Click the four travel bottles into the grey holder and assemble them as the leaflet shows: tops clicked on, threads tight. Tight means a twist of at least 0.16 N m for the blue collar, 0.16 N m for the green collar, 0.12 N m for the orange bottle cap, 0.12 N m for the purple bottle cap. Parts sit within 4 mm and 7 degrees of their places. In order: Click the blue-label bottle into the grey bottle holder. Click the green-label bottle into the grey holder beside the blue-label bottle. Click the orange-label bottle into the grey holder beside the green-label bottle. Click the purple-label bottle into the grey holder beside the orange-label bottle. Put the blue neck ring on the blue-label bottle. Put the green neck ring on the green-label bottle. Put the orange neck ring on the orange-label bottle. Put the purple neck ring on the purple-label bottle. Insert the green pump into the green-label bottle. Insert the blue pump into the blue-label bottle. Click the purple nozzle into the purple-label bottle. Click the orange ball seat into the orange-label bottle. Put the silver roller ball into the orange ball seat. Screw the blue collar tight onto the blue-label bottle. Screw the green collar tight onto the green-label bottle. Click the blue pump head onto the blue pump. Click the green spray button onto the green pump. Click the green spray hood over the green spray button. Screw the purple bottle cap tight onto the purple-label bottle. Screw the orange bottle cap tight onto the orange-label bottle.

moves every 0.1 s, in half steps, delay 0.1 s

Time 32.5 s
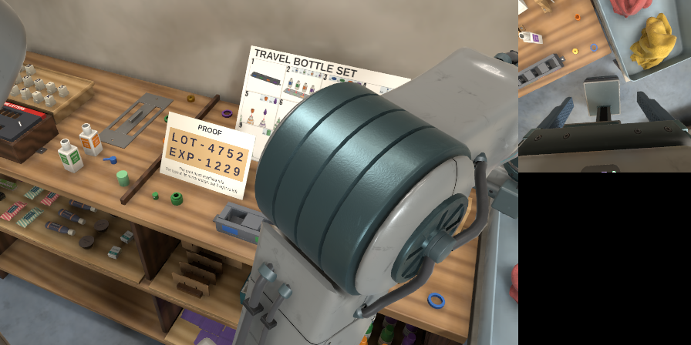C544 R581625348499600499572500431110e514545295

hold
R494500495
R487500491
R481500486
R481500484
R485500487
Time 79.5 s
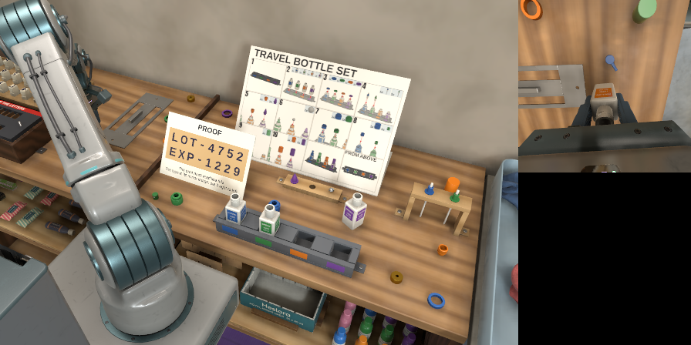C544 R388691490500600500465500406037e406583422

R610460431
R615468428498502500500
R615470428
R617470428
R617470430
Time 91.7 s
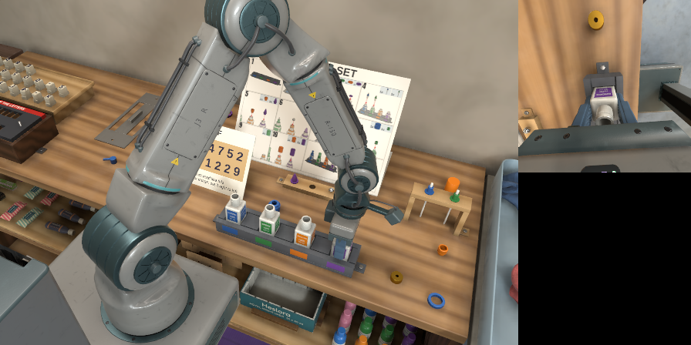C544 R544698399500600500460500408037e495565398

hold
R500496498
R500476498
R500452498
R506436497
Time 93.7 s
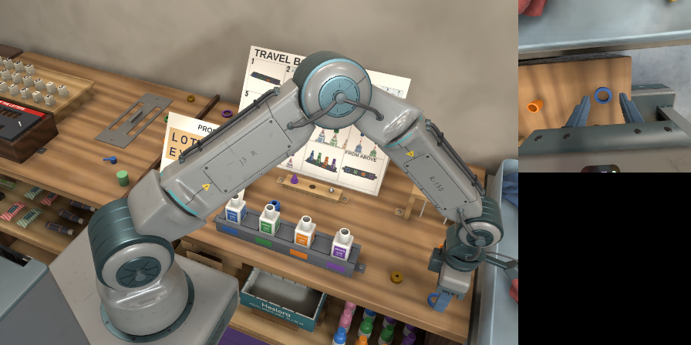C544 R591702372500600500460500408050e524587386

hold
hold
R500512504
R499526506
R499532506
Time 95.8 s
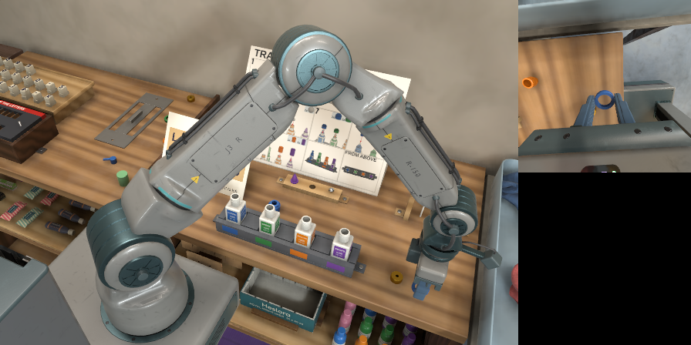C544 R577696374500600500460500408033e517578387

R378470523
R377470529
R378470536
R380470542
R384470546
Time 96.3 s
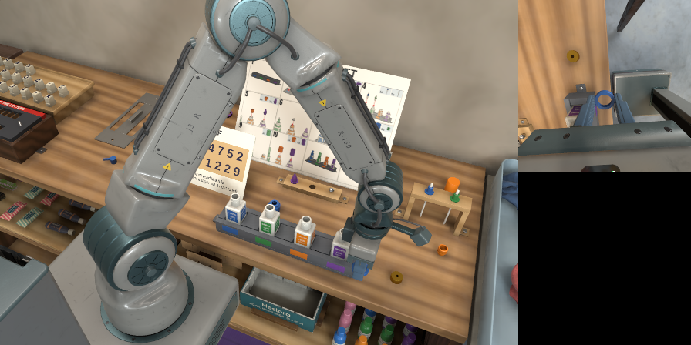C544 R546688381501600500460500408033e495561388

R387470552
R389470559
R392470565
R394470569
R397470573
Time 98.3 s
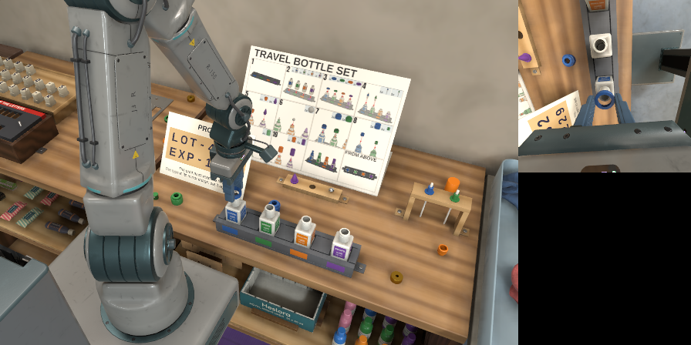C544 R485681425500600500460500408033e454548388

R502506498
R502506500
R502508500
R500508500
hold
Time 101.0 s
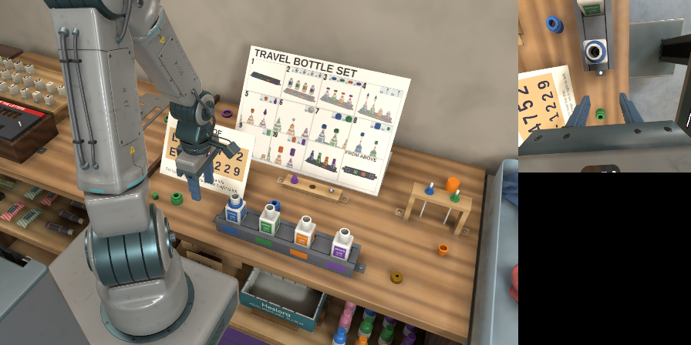C544 R464684432501600499460499408050e447549391

R386516566
R389514573
R398514585502500502500
R405516594
R419516603e441546555
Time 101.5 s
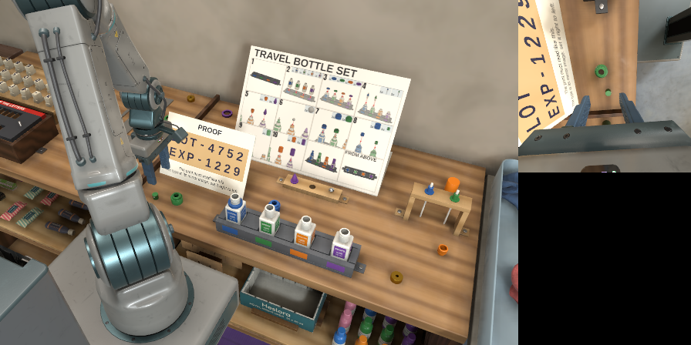C544 R436688450501600499460500408050e432555400

R430514610
R448514618
R461514625
R477516628
R489514632
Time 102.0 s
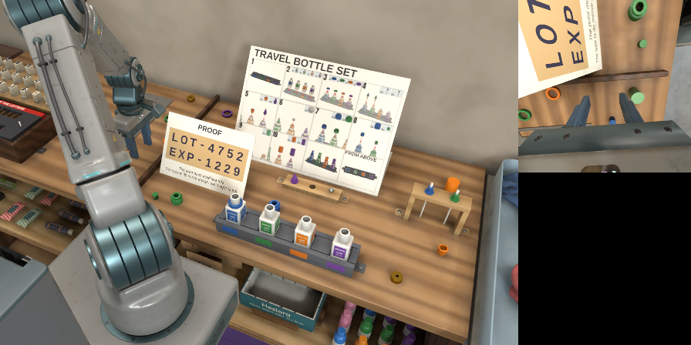C544 R421693482500600499460499408050e418572419

R503514631
R513514632
R525516631
R533516629
R539516624
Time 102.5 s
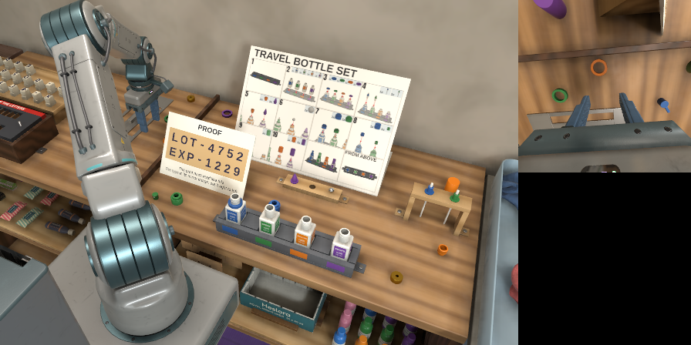C544 R422696511500600499460499408050e420589434

R540516614
R533524585
R524528552
R512520525
hold
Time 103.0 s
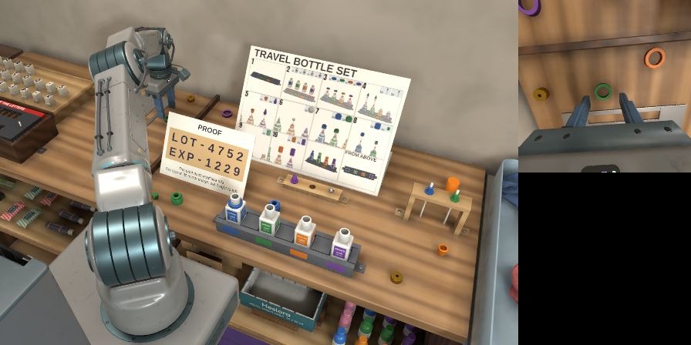C544 R429702532500600499460499408050e429616448

hold
hold
hold
R502514496
R505526492
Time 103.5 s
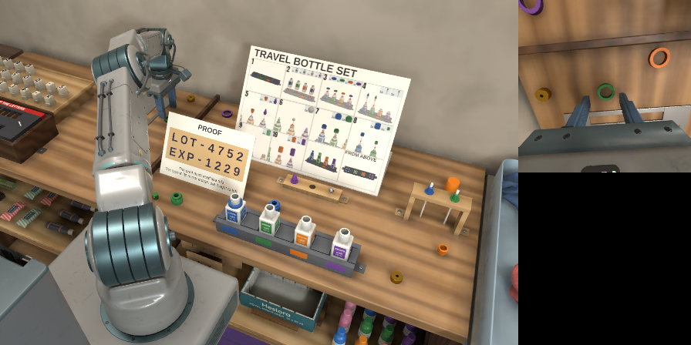C544 R430702533500600500460500408050e430618449

R505530492
R502524498
R500514500
hold
hold
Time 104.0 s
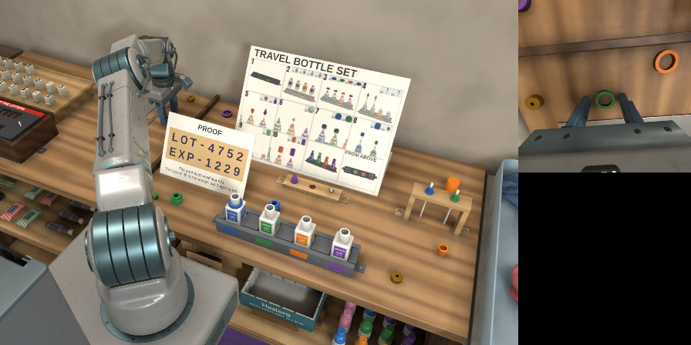C544 R430708532500600500460500408050e430619449

R500502498
R500506500
hold
hold
hold
R502500500500500500479
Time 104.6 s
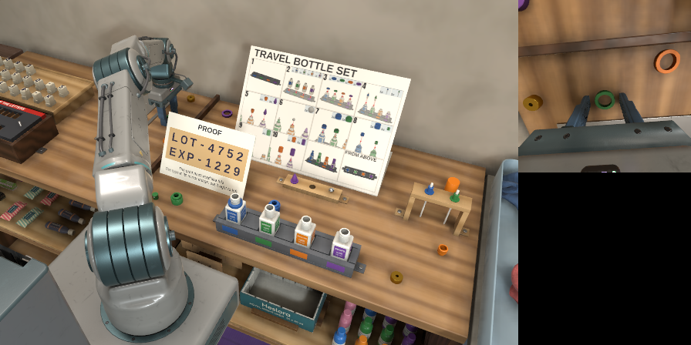C544 R430709532500600500460500408050e430620449

hold
hold
hold
R500488498502500500494
R500464498
R503430492
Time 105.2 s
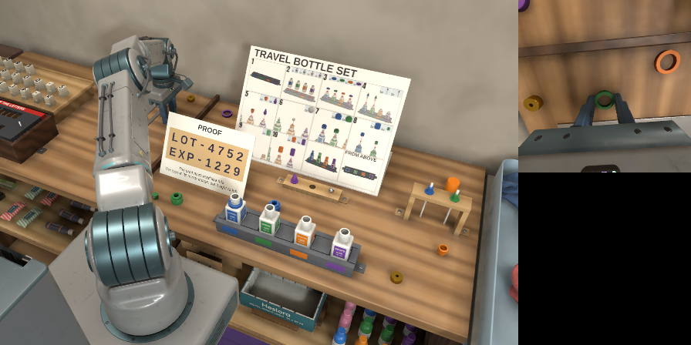C544 R430708532500600500460500408033e430619449

R509398485
R519382470498500500500
R528378454
R540392437
R551408422
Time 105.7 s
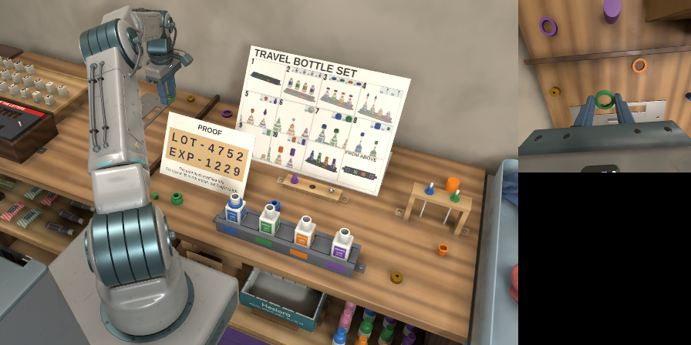C544 R434682525500600500460500408033e430593439

R558426407
R563442399
R567458393
R572472390
R572484388
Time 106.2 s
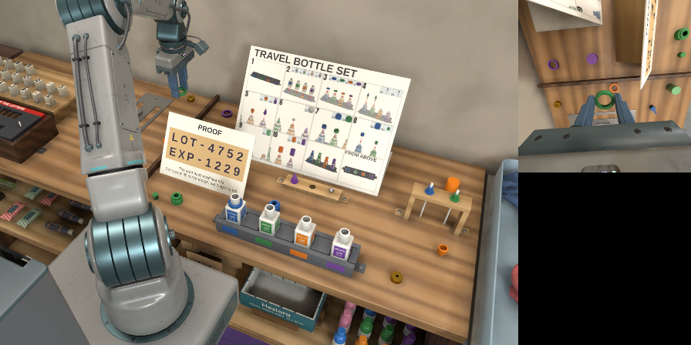C544 R450666501500600500460500408033e436568420

R570490388
R572498388
R572502388
R572506388
R572508388
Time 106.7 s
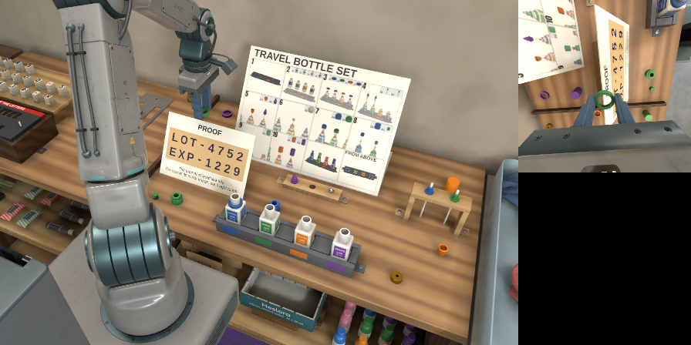C544 R468665473500600500460500408033e444555403

R572510388
R570510388
R572510388
R572510388
R572510388
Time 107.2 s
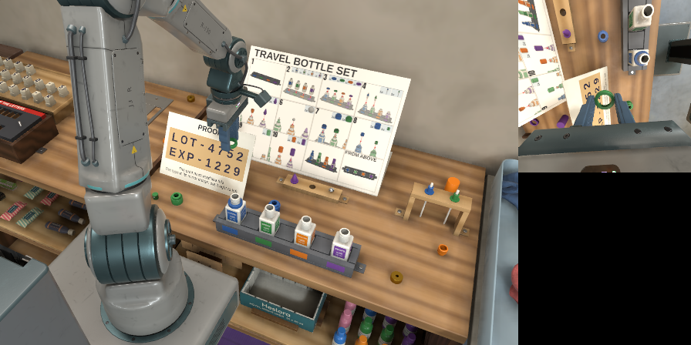C544 R484667448500600500460500408033e451549391

R570512388
R567522393498500498500
R560540405
R546552430
R528558458
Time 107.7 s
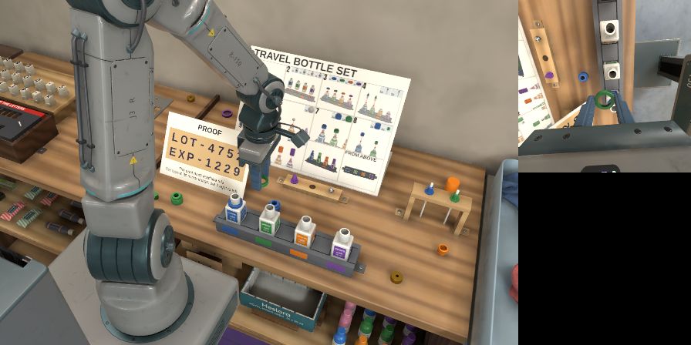C544 R501672421500600500460500408033e458547383

R512546481
R503524494
R500506498
hold
hold
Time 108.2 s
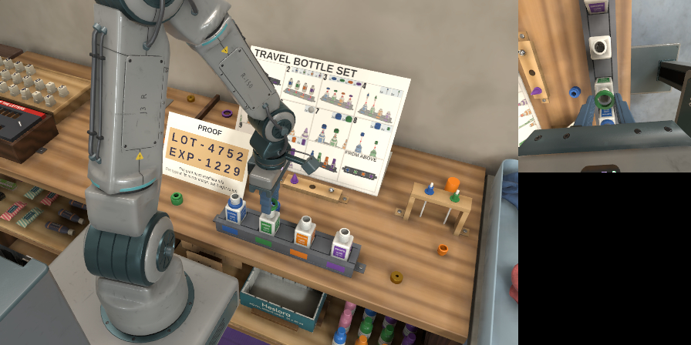C544 R505681416500600499460500408033e462550389

R500502502
R500506502
R500508502500500502500
R500508500
R500508500
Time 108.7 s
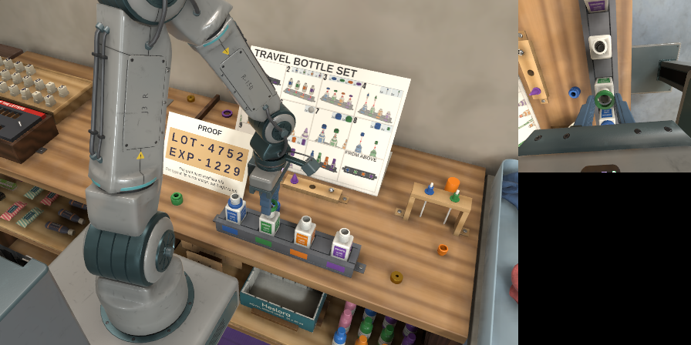C544 R505682416499600499460499408033e463550390

R500508500
hold
R500502500
hold
hold
R500512500
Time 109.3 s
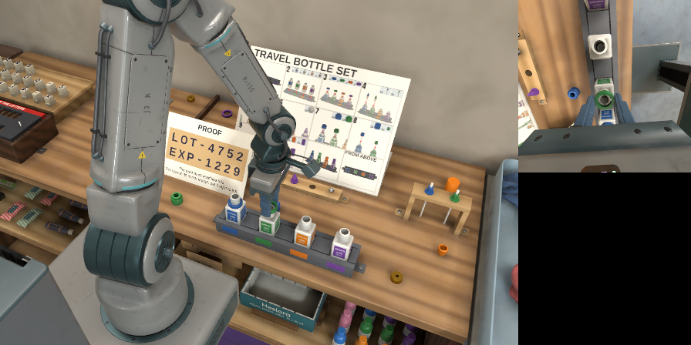C544 R505683416499600499460499408033e464551392

R500524500
R500528500
R500522500
R500512498
hold
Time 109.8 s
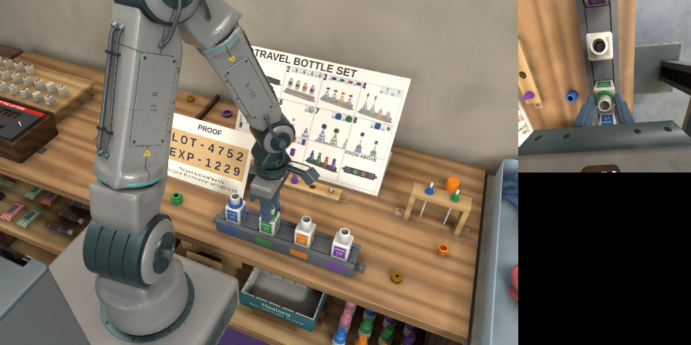C544 R505688416499600499460499408033e466553395

hold
hold
R500500500500500500517
hold
hold
hold
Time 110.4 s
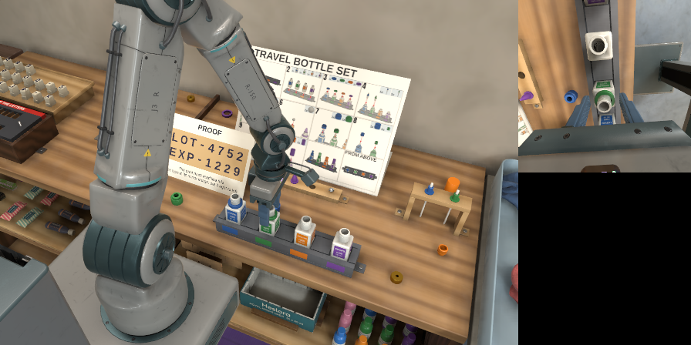C544 R505689416499600499460499408050e467553396

R498488504
R495468508
R480450524
R459444551
R439444577
R430448592
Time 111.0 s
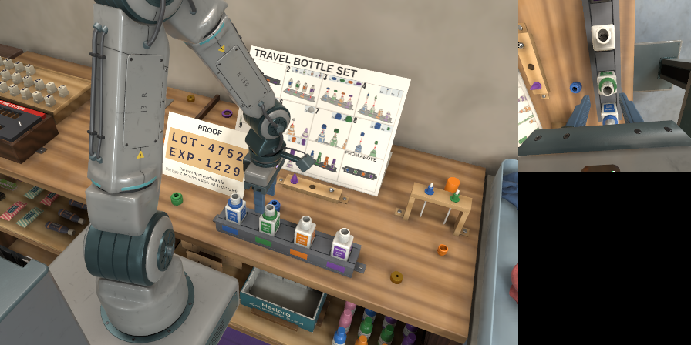C544 R501680420499600500460499408050e460550391

R423450596502500500500
R421452598e458498502
R421452598
R421452598
R423452598
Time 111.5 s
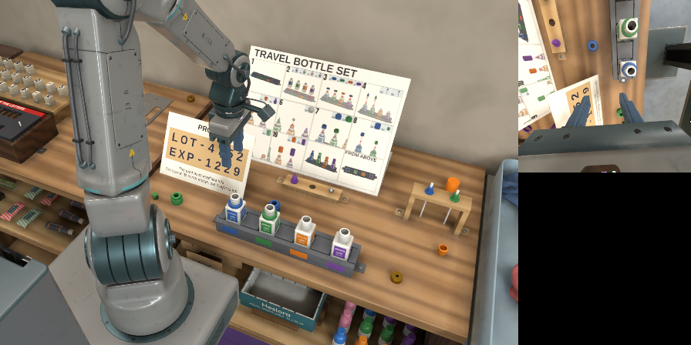C544 R480667446500600500460500408050e447549390

R423452598
R421456600
R421460602
R419472601
R419486603
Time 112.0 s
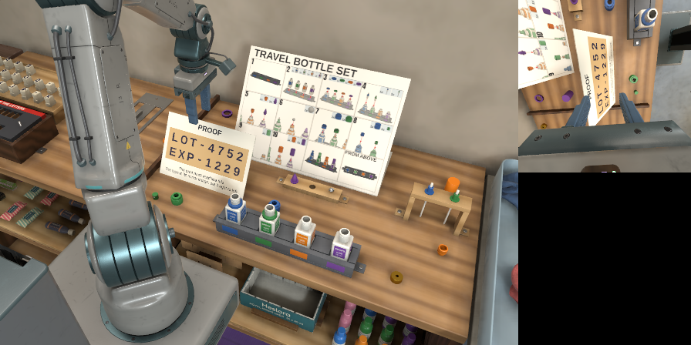C544 R460655471500600500460500408050e439553399

R419506603
R423530600
R430558590
R439584577
R453604560
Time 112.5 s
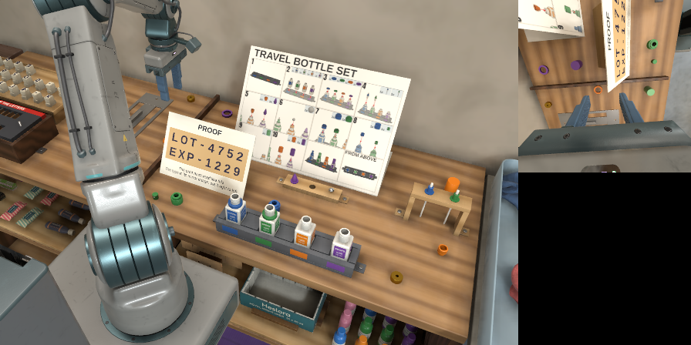C544 R442660493500600500460500408050e431564414

R466618543
R479628530
R488632521
R495618512
R498590504
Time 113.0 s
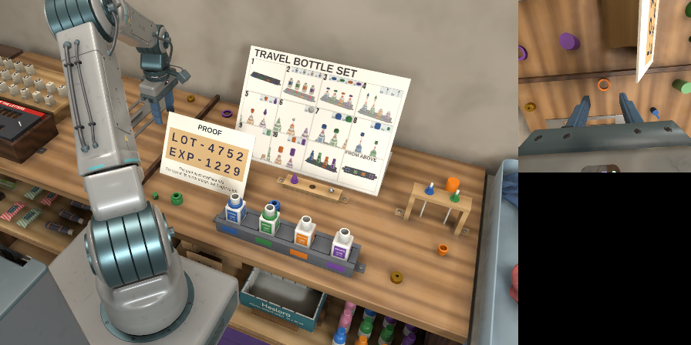C544 R434692504500600500460500408050e426585433

R500554502
R500526500
hold
hold
hold
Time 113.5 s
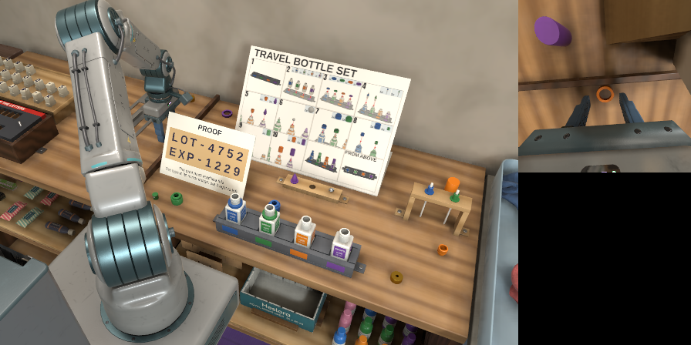C544 R433703505500600500460500408050e425589436

R500512498
R500524498
R500530498
R502522500
R502512500
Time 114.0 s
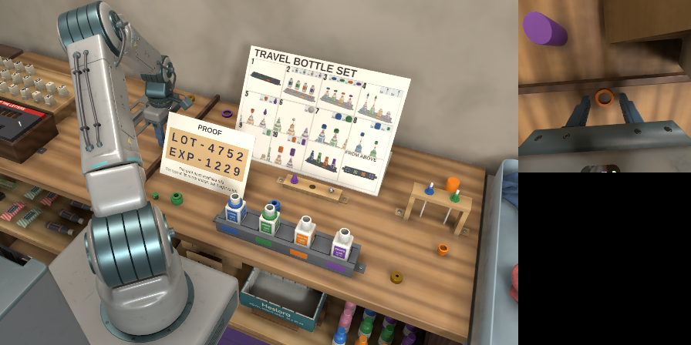C544 R433707504500600500460500408050e425591437

hold
R500500500
hold
hold
R500500500500500500479
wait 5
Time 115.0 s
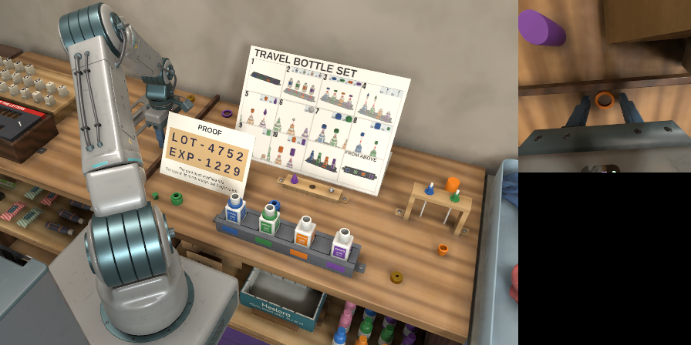C544 R433708504500600500460500408047e425592437

hold
hold
R500486500500500500495
R500462500
R504426498
R508392495
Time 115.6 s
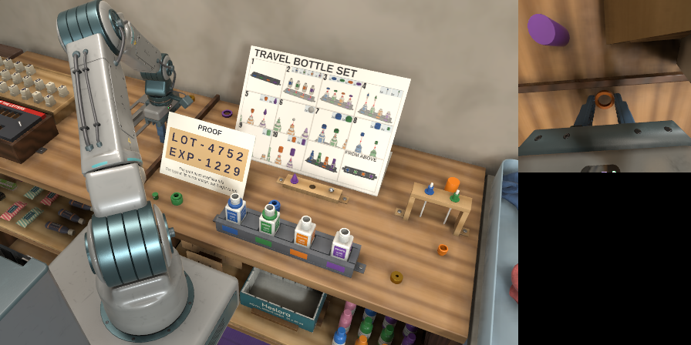C544 R433703504500600500460500408032e425590436

R517370489
R527366484
R542372478
R559382471
R576396458
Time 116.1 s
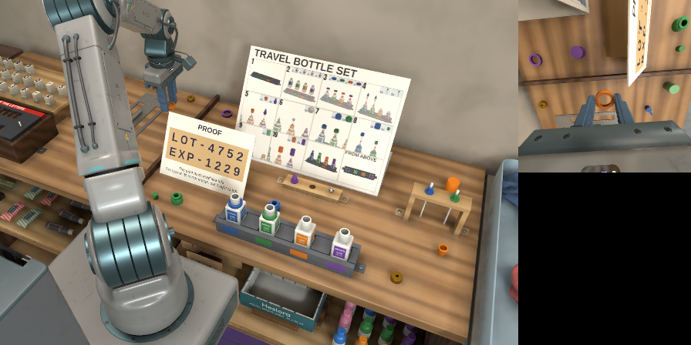C544 R442669500500600501460500408032e431571422

R591414448
R602436437
R609460429
R609482421
R610498415
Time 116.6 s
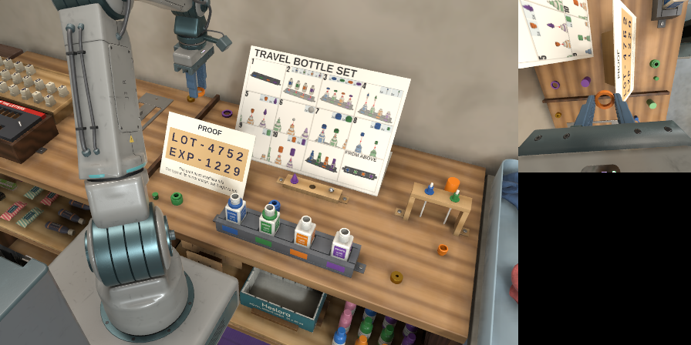C544 R467655485499600500460500408032e442558409

R606510411
R600520408
R597526406
R591532402
R587534399
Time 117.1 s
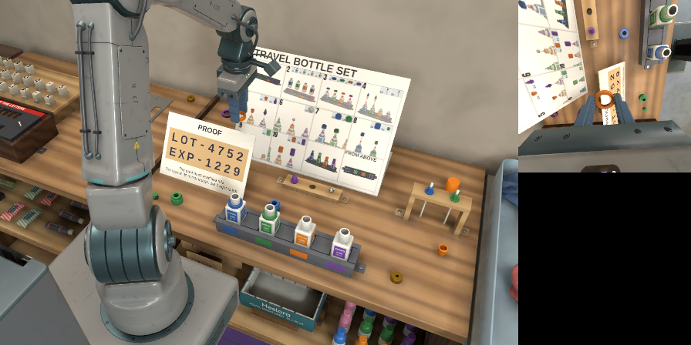C544 R490659464499600500460500408032e450553401

R581536395
R580536392
R574536388500500498500
R570536386
R564536383
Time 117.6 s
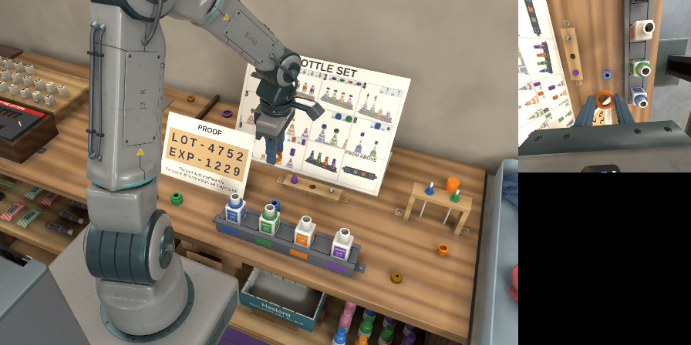C544 R510668437500600501460501408032e459551394

R560536383
R554536382
R543538399
R530540428
R515534463
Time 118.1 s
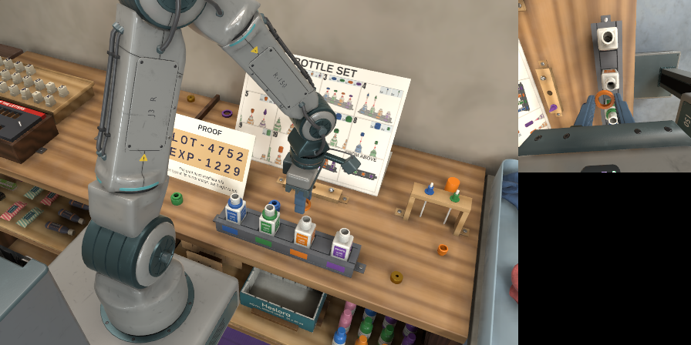C544 R524678409500600501460501408032e471551390

R505518484498500500500
hold
hold
hold
R500502502
R500504504
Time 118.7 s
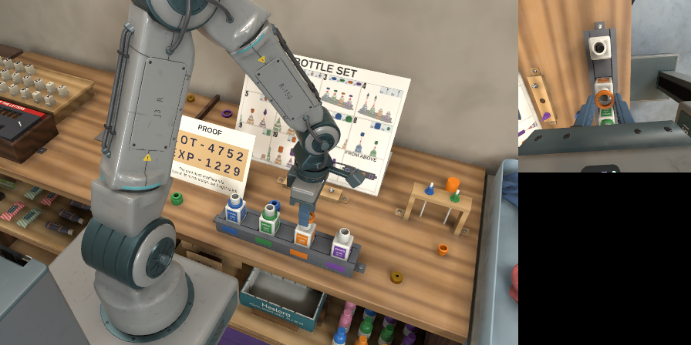C544 R524681407500600500460500408032e473552391

R500506504
R500506502
R500508500
R500508500
R500506500
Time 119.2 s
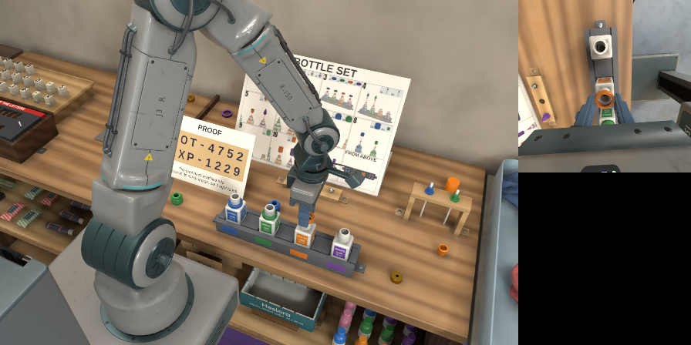C544 R524682407500600500460500408032e474553392

hold
hold
hold
R500512500
R500524500e512514521
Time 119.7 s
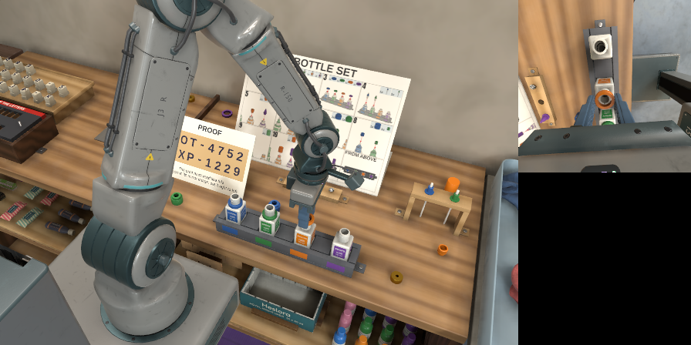C544 R524683407500600500460500408032e474553392

R500528500
R500522500
R500512500
hold
hold
